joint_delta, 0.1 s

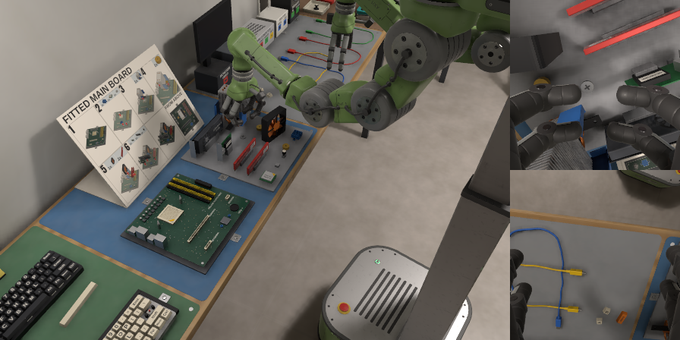R joints 6 -20 83 53 113 156 -3, 479 -237 184, 0 0 -100, -34 94 0, 126, tips 18 -74 147, 18 74 147, -18 74 147, -18 -74 147. L joints -9 21 28 55 130 132 39, 591 124 86, 0 4 -100, 20 98 4, 27, tips 18 25 129, 18 -19 129, -18 -19 129, -18 19 129. Torso joints 759. Base. Camera -147 958 930, 46 -56 -69, -78 -63 -2

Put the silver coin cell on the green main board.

L500502471508542456526499t500497501i500499502m500498502r500502502 B500500500
